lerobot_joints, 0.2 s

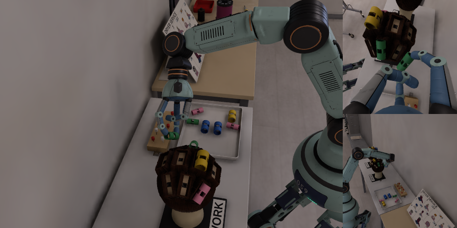R joints 44 17 87 52 84 -2, 461 -193 243, 38 60 -71, 61 -73 -29, 51, tips 0 29 102, 31 18 146, -32 17 147. Torso joints 152. Base. Camera 738 389 867, -31 -69 -65, -89 46 -5
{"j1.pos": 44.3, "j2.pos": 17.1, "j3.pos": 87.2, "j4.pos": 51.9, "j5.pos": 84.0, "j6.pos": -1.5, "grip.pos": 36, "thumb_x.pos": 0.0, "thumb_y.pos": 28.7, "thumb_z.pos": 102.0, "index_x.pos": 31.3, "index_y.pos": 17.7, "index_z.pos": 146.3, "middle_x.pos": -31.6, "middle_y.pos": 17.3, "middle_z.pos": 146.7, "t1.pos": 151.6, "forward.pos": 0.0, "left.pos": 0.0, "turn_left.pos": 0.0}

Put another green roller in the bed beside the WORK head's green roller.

{"j1.pos": 43.9, "j2.pos": 15.9, "j3.pos": 89.1, "j4.pos": 52.0, "j5.pos": 82.9, "j6.pos": -1.8, "grip.pos": 25, "thumb_x.pos": 0.0, "thumb_y.pos": 28.7, "thumb_z.pos": 101.9, "index_x.pos": 27.2, "index_y.pos": 17.1, "index_z.pos": 145.5, "middle_x.pos": -28.0, "middle_y.pos": 17.0, "middle_z.pos": 146.0, "t1.pos": 151.6, "forward.pos": 0.0, "left.pos": 0.0, "turn_left.pos": 0.0}
